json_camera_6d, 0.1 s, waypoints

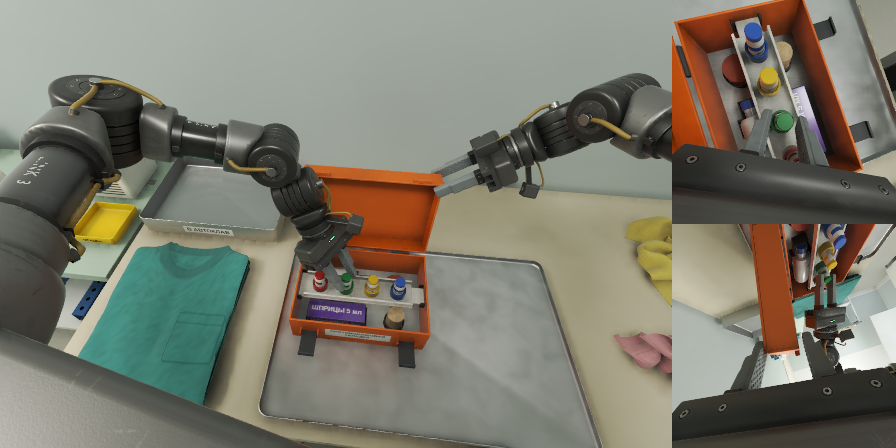R 198 -80 626, -82 35 45, -12 68 -73, 45. L 18 109 663, 40 78 48, -60 62 -51, 31. Base. Camera 687, 0 -64 -77
{"right": {"position": [0.198, -0.080, 0.626], "rotation": [0.559, 0.649, 0.515, -0.116, 0.677, -0.727], "gripper": 0.045}, "left": {"position": [0.018, 0.109, 0.663], "rotation": [0.693, 0.082, -0.716, -0.600, 0.615, -0.511], "gripper": 0.031}, "base": [0.000, 0.000, 0.000]}

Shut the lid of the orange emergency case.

{"right": {"position": [0.198, -0.080, 0.626], "rotation": [0.561, 0.646, 0.517, -0.119, 0.681, -0.722], "gripper": 0.045}, "left": {"position": [0.014, 0.090, 0.641], "rotation": [0.688, 0.084, -0.721, -0.607, 0.611, -0.508], "gripper": 0.031}, "base": [0.000, 0.000, 0.000]}
